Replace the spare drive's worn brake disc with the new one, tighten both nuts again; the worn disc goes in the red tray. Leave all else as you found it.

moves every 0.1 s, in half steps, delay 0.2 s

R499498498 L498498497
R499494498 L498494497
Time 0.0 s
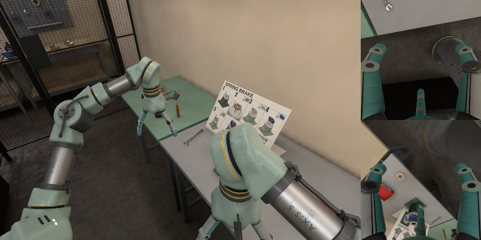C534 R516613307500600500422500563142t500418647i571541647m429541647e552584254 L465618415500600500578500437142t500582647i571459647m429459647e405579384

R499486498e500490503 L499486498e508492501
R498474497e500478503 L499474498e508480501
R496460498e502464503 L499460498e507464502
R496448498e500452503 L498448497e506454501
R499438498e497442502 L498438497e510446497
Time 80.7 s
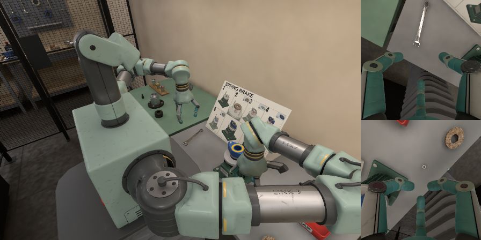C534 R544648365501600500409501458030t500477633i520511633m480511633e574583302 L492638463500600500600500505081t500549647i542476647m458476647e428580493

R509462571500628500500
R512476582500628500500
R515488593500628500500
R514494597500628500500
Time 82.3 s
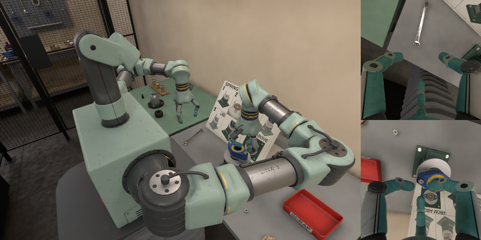C534 R550640398500600500479500598029t500477633i520511633m480511633e571591332 L492638463500600500600500505081t500549647i542476647m458476647e428580493

R501540498499524497500t500504500i496498500m504498500
R500534496501514498500t500501500i498498499m503499499
R499526497t500504498i494497497m506497497
Rt500500499i498499499m502499499
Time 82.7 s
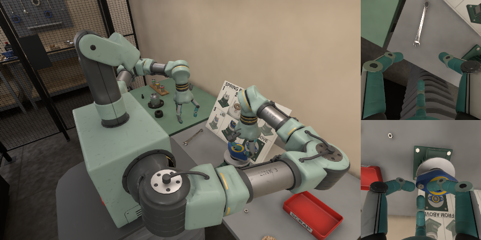C534 R550646399501600499492501600024t500480633i518510633m482510633e570595332 L492638463500600500600500505081t500549647i542476647m458476647e428580493

Rt500503498i495497497m505497497
Rt500499501i500500501m500500501
Rt500502500i497498499m503498499
Rt500503501i498499502m502499502
Rt500504501
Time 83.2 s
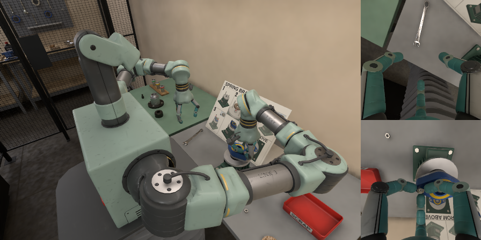C534 R550648399501600500493500600017t500482632i514508631m487508631e570598332 L492638463500600500600500505081t500549647i542476647m458476647e428580493

Rt500504501i498499502m502499502
Rt500502501i497498501m499500501
Rt500502499i497498498m503498498
Rt500504496i493496494m507496494
Rt500507494i490494491m511494491
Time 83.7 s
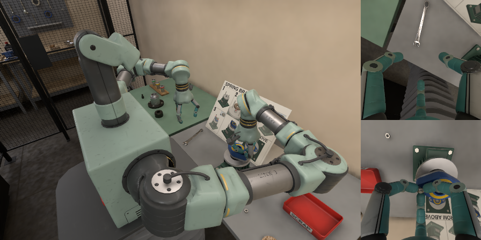C534 R550648399501600500493500600010t500486632i511506632m489506631e570598332 L492638463500600500600500505081t500549647i542476647m458476647e428580493

Rt500504496i494497495m507496495
Rt500504497m506497496
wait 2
R499498497500450500500
R499498497500402500500
R500498496500360500500
R500498496500350500500i493496495m507496496
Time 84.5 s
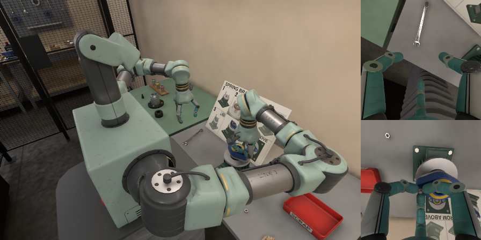C534 R550648399501600500481500598010t500486631i511506632m489506631e570596332 L492638463500600500600500505081t500549647i542476647m458476647e428580493

R499498497498346499500t500505497i492495494m508496495
R499498497498346499500
R499498497498346499500
R502498497499346502500
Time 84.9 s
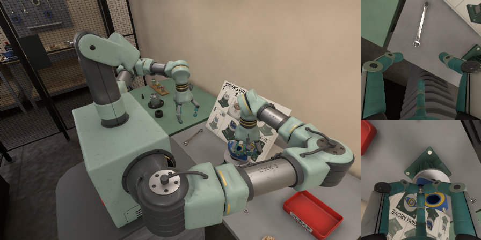C534 R550648399501600500420500559010t500486631i511507632m489506631e571590331 L492638463500600500600500505081t500549647i542476647m458476647e428580493

R501498498499346502500
R501498498499346502500
R501498498500346500500
R501498498500346500500
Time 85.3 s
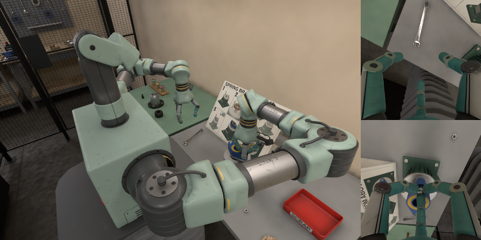C534 R550648398500600500403500475010t500487631i511507632m489506631e571583332 L492638463500600500600500505081t500549647i542476647m458476647e428580493

R501498498500346500500
R501498498500346500500
R501498498500344500500
R501498498500344500500i491494493
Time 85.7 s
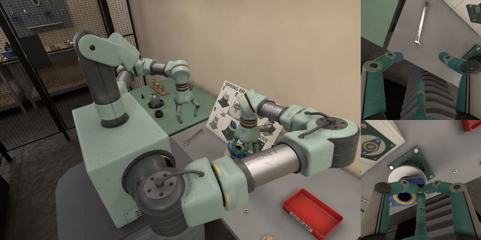C534 R550648398500600500458500409010t500487631i511507632m490506631e570576332 L492638463500600500600500505081t500549647i542476647m458476647e428580493

R500498500500344500500
R500498500500346500500
R500498500500346500500
R500498500500346500500
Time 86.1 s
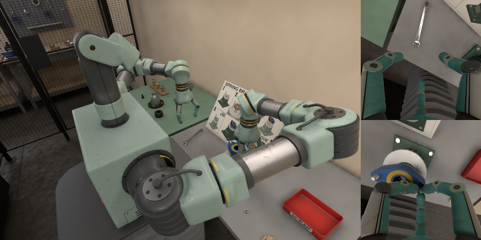C534 R550648398500600499545499411010t500487631i511507632m489506631e570571333 L492638463500600500600500505081t500549647i542476647m458476647e428580493

R498498499500346500500
R498498499500346500500
R498498499500346500500
R498498499500360500500t500503498i494495495m507497496
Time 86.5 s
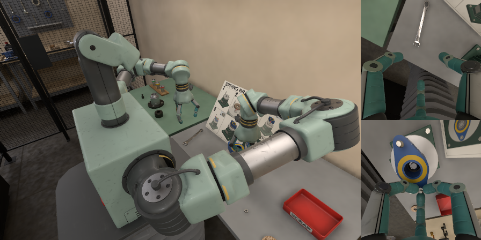C534 R550648398501600500599499489010t500486631i510507632m489506631e568566335 L492638463500600500600500505081t500549647i542476647m458476647e428580493

R498498499500444500500t500501500i498498499m502499499
R498498499500540500500t500499500i501500500m499500500
R498498496500616500500t500498500i502501500m498501500
R498500496500646500500t500496500i503503500m497502500
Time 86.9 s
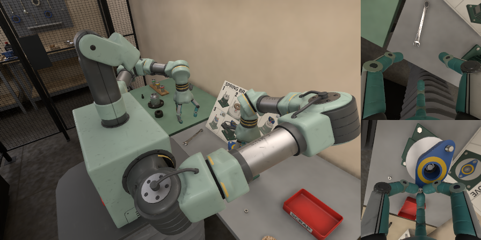C534 R550648399501600500587499549010t500486632i511507632m489506632e568564335 L492638463500600500600500505081t500549647i542476647m458476647e428580493

R498500496502652501500i503502500
R499498497503654499500t500498500i502502500m498501500e509534493
R499496497503654499500
R499498495500654500500
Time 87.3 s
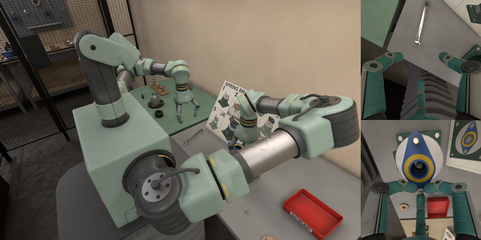C534 R550648399500600500596500472017t500482632i513509632m486508632e569567334 L492638463500600500600500505081t500549647i542476647m458476647e428580493

R498498496500654500500i501500500m499501500
R499498497500654500500t500500501i502500501
R499498497501656498500m499501501
R499498497501656498500t500499501m499501501
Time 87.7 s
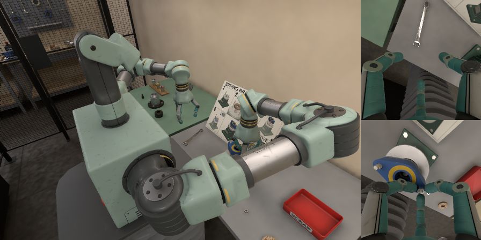C534 R550648398500600500549500413018t500482631i514509632m485508632e570571333 L492638463500600500600500505081t500549647i542476647m458476647e428580493

R499498497501654498500
R499498497502654501500
R499498497502654501500
R498498496502654501500
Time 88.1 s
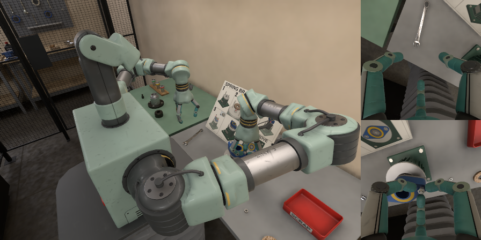C534 R550648399501600500462500407020t500482632i515509633m484509632e570576333 L492638463500600500600500505081t500549647i542476647m458476647e428580493

R499498497500654500500
R498498496500654500500
R499498497500654500500
R499498497501654498500
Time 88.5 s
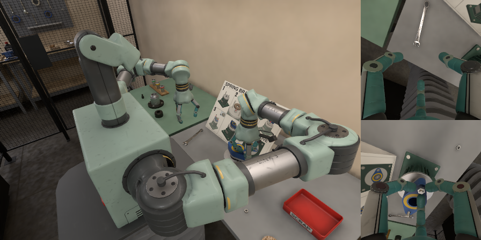C534 R550648399500600500402500482020t500481633i516509633m484509633e571584332 L492638463500600500600500505081t500549647i542476647m458476647e428580493

R499498497501654498500
R498498496500654500500t500505500i496498500m504498500
R498498496500654500500m504497500
R498498496502646501500t500505500i496497500m504497500
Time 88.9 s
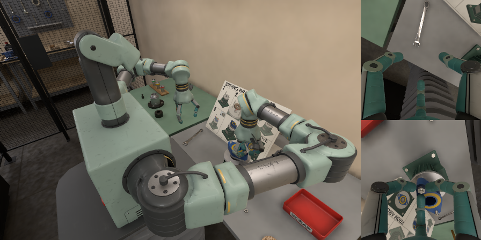C534 R550648399501600500417501556020t500481633i516509633m484509633e571589331 L492638463500600500600500505081t500549647i542476647m458476647e428580493

R499498497501606498500t500504500i496497500m504497500
Rt500499500i498499500m505498500
R499498497500520500500t500501499i497499498m502499498
Rt500504497i494497495m505497495
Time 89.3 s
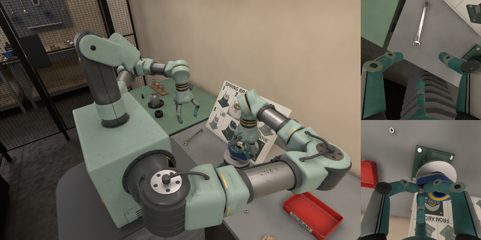C534 R550648398501600500490500599011t500486633i512506633m488507633e570596332 L492638463500600500600500505081t500549647i542476647m458476647e428580493

Rt500507495i490495492m508495492
Rt500507495m509495493
R499496497500472500500t500506496
R500496496500426500500
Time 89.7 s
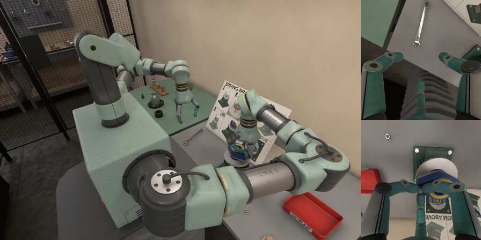C534 R550648399500600500494500600009t500487632i511506632m490506632e570596332 L492638463500600500600500505081t500549647i542476647m458476647e428580493

R500496496500380500500e504472498
R500496496500356500500
R500496496500348500500i493494494
R500496496500346500500
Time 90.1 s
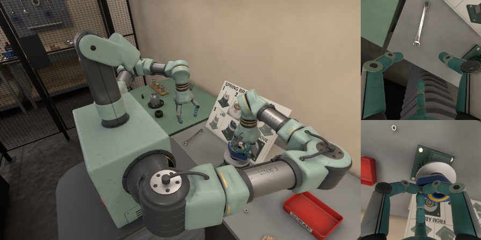C534 R550648398500600500453500588008t500488631i510507632m490505631e571592331 L492638463500600500600500505081t500549647i542476647m458476647e428580493

R500496496500346500500
R499496497500346500500
R499496497500346500500
R499496497500346500500
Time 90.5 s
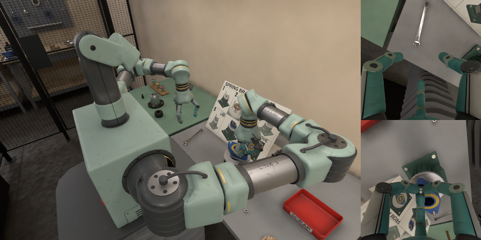C534 R550648398500600500402500519008t500488631i510507632m489505632e571585331 L492638463500600500600500505081t500549647i542476647m458476647e428580493

R500496496500344500500i493493494
R500498496500344500500
R499498497500346500500
R501498498500346500500
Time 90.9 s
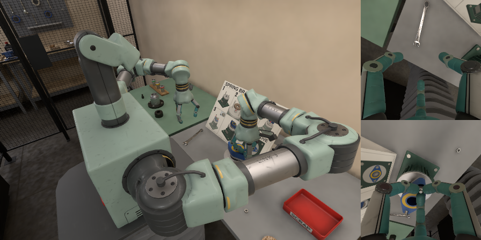C534 R550648398500600500417500445008t500488631i510507632m489505632e571580332 L492638463500600500600500505081t500549647i542476647m458476647e428580493

R501498498500346500500
R501498498500346500500
R499498497500346500500
R499498497500346500500
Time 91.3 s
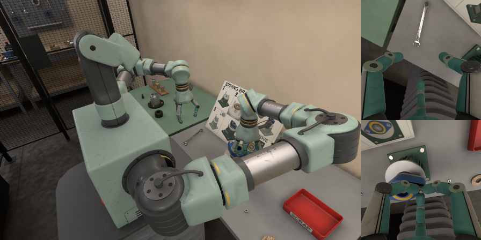C534 R550648398500600500502500400008t500488631i510507632m489505632e570573333 L492638463500600500600500505081t500549647i542476647m458476647e428580493

R499498497500346500500
R499498497500346500500
R499498497500344500500
R499498497500344500500t500505497i493492494m509497494
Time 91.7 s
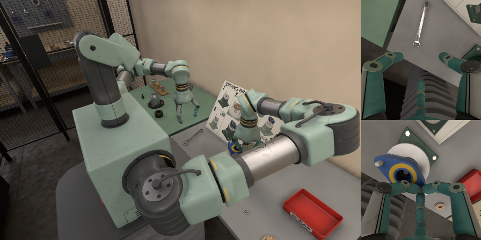C534 R550648398500600500579500438008t500488631i510506632m489505632e569568334 L492638463500600500600500505081t500549647i542476647m458476647e428580493

R499498497500346500500
R499498497500346500500
R499498497500400500500t500503498i496496497m505499497
R499498497500492500500t500501500i500501500m500499500
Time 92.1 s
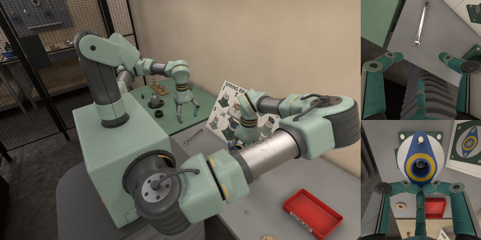C534 R550648398500600500597500523008t500488631i510506632m490505632e568564334 L492638463500600500600500505081t500549647i542476647m458476647e428580493

R499498497500584500500t500499500i501501500m499501500
R499498497500634500500t500497500i502502500m497501500
R499498497500652500500t500496500i503502500m496502500
R499498497500654500500t500496500i503502500
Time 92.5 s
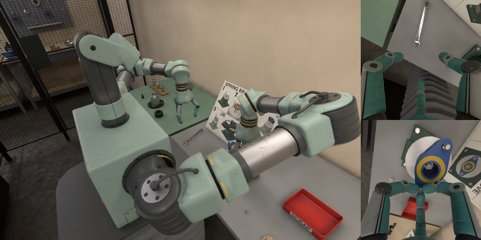C534 R550648398500600500593500536009t500487632i511506632m489506632e568564335 L492638463500600500600500505081t500549647i542476647m458476647e428580493

R498498496501654498500m497501500
R499498497501654498500i502501500m498502500
R498498496501654498500t500499501i502501501m498502501e508534495
R499498497502654501500
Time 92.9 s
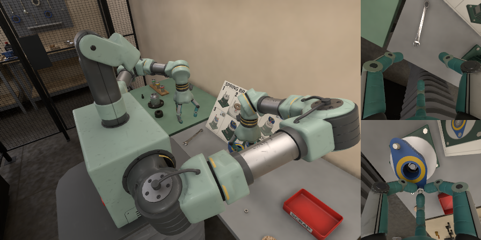C534 R550648399500600500587500451017t500483632i514508632m486507632e569567334 L492638463500600500600500505081t500549647i542476647m458476647e428580493

R499498497503654499500
R499498497501654498500
R498498496500656500500
R498498496500656500500
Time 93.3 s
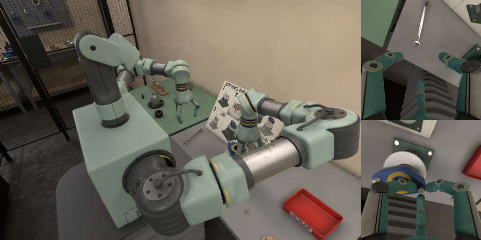C534 R550648399500600500506500400020t500482633i516509633m484509633e570574333 L492638463500600500600500505081t500549647i542476647m458476647e428580493

R498498496502654501500
R499498497501654498500
R499498497501654498500
R499498497500654500500
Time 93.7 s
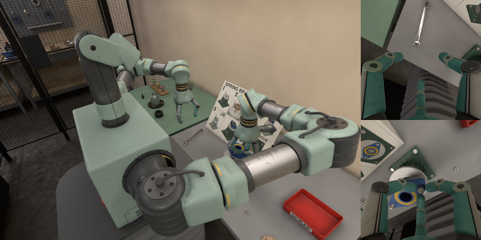C534 R550648398500600500426500433021t500482633i516509633m484509633e571579332 L492638463500600500600500505081t500549647i542476647m458476647e428580493

R499498497502654501500
R499498497502654501500
R499498497501654498500
R498498496500654500500
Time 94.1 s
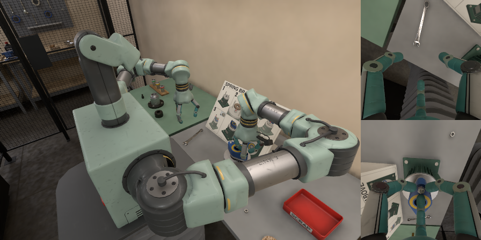C534 R550648398500600500400500504021t500482633i516509633m484509633e571584331 L492638463500600500600500505081t500549647i542476647m458476647e428580493

R498498496500654500500t500505500i496497500m504498500
R498498496500654500500
R499498497501628498500t500505500i496497500m504498500
R499498497501580498500t500504500i495497500m504497500
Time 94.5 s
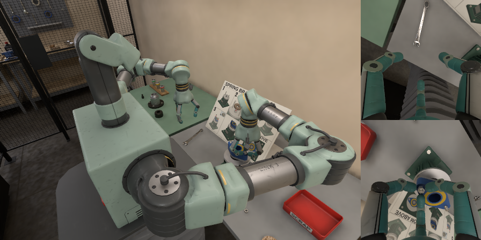C534 R550648398500600500449500586017t500484633i514508633m485509633e571592331 L492638463500600500600500505081t500549647i542476647m458476647e428580493

Rt500499500i500501500m504497500
R499498497500510500500m504497500
Rt500502498i496498497m502499498
Rt500505497i493496495m505497495
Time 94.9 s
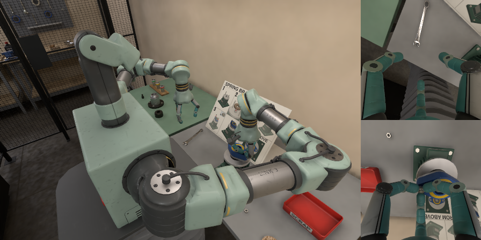C534 R550648398501600500493500600010t500487633i512506634m489506633e570595331 L492638463500600500600500505081t500549647i542476647m458476647e428580493

R498498496500490500500t500506497i492495495m506497495
R498498496500450500500m506497495
R499496497500402500500i493496496m506497496
R499496497500366500500
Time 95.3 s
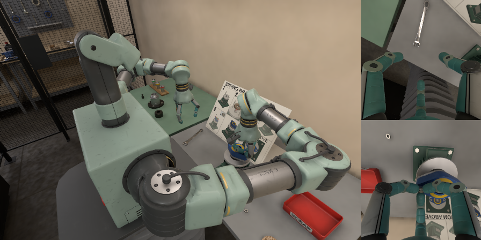C534 R550648398501600500493500600009t500487632i511506632m490506632e570595332 L492638463500600500600500505081t500549647i542476647m458476647e428580493

R499496497500350500500t500505497i492496495
R500498496500346500500t500506497i491495494m507495495
R500498496500346500500t500507496i490495493m508495494
R500498496500346500500
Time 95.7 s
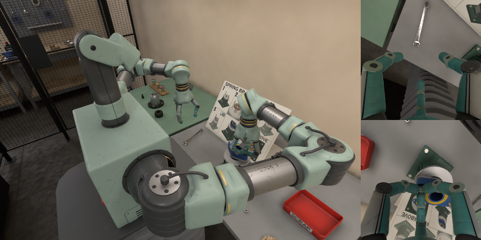C534 R550648399501600500435501576008t500488632i511506633m490506632e571589331 L492638463500600500600500505081t500549647i542476647m458476647e428580493

R499498497500346500500m508494494
R499498497498346499500i489494493
R499498497498346499500
R500498496498346499500e497472505
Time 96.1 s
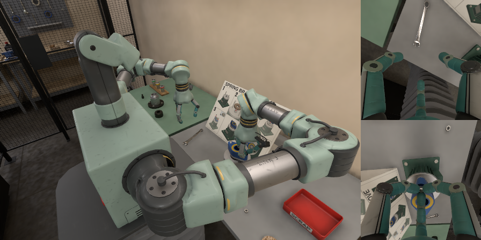C534 R550648399501600500400501497008t500489632i511506633m490507632e571582331 L492638463500600500600500505081t500549647i542476647m458476647e428580493

R500498496499346502500
R500498496499346502500
R500498496499346502500i489495492
R499498497500346500500
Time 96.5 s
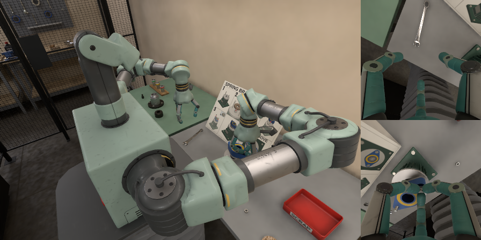C534 R550647398501600500440500420008t500488632i510506633m490507632e571577332 L492638463500600500600500505081t500549647i542476647m458476647e428580493

R499498497500346500500
R499498497500346500500
R499498497500344500500
R499498497500344500500
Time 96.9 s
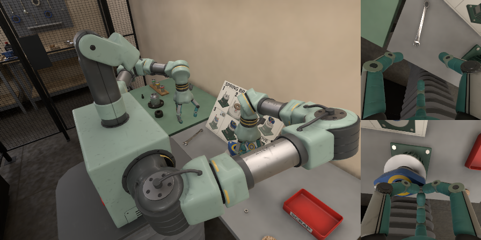C534 R550647398500600500534500406008t500488632i510506633m490506632e569570333 L492638463500600500600500505081t500549647i542476647m458476647e428580493

R499498497500344500500
R499498497500346500500
R499498497500346500500
R499498497500346500500i489496492m508493494
